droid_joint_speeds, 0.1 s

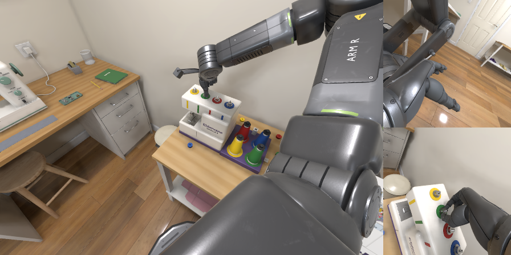R joints -35 127 17 113 64 -59 88, 453 -432 1014, -8 -16 -98, 84 -54 2, 3, tips 16 34 124, 16 61 125, 7 45 63, -10 43 56, -22 42 51. L joints -2 18 -26 32 41 -94 -107, -83 334 539, -77 44 -47, 51 86 -3, 96, tips 15 12 123, 21 -106 124, 4 -106 125, -13 -107 122, -28 -104 102. Torso joints 330. Base. Head -37 49. Camera 60 -48 1418, 51 -40 -76, -61 -80 1

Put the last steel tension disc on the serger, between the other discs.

[0.03, -0.03, -0.02, 0.02, -0.02, 0.03, -0.04, 0.98, 0.000, -0.051, 0.010, -0.003, 0.051, 0.010, 0.000, 0.000, 0.000, 0.000, 0.000, 0.000, 0.000, 0.000, 0.000, 0.00, 0.00, 0.00, 0.00, 0.00, 0.00, 0.00, 0.00, 0.000, 0.000, 0.000, 0.000, 0.000, 0.000, 0.000, 0.000, 0.000, 0.000, 0.000, 0.000, 0.000, 0.000, 0.000, 0.000, 0.000, 0.000, 0.00, 0.00, 0.00]
